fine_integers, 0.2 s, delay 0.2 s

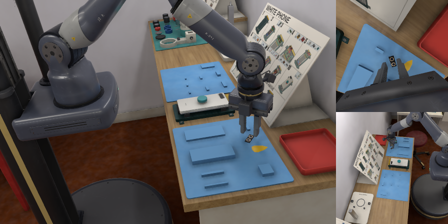R 563 -195 33, 1 0 -100, 76 -64 1, 28. Base. Camera 316 -914 593, 2 85 -53, 99 -10 -12
56303,-19470,3258,28417,13216,82,2839,0,0,0

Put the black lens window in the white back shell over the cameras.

56247,-19817,2593,28480,13087,69,2322,5,-6,1
